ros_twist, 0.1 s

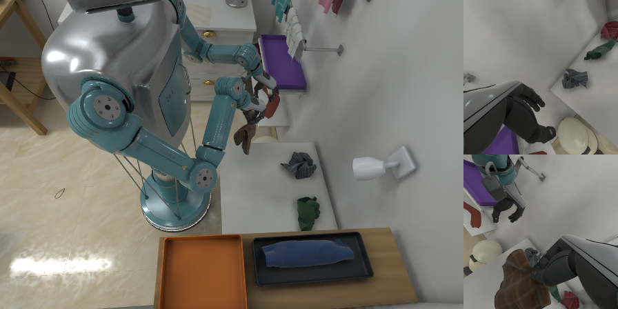R 386 61 359, 1 0 -100, 92 40 1, 0, tips 16 38 125, 18 51 126, 4 48 125. L 427 256 289, 0 0 -100, -100 -6 0, 45, tips 15 -17 124, 21 -77 126, 4 -77 125. Base. Camera 357 -536 1079, -2 51 -86, 98 17 8

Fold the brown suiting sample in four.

right_twist: {linear: {x: -0.001, y: 0.000, z: 0.080}, angular: {x: 0.00, y: 0.00, z: 0.00}}
right_gripper: {position: 0.000}
right_thumb: {thumb_x: 0.000, thumb_y: 0.000, thumb_z: 0.000}
right_index: {index_x: 0.000, index_y: 0.000, index_z: 0.000}
right_middle: {middle_x: 0.000, middle_y: 0.000, middle_z: 0.000}
left_twist: {linear: {x: -0.001, y: 0.001, z: 0.078}, angular: {x: 0.00, y: 0.00, z: 0.00}}
left_gripper: {position: 0.045}
left_thumb: {thumb_x: 0.000, thumb_y: 0.000, thumb_z: 0.000}
left_index: {index_x: 0.000, index_y: 0.000, index_z: 0.000}
left_middle: {middle_x: 0.000, middle_y: 0.000, middle_z: 0.000}
cmd_vel: {linear: {x: 0.000, y: 0.000}, angular: {z: 0.00}}
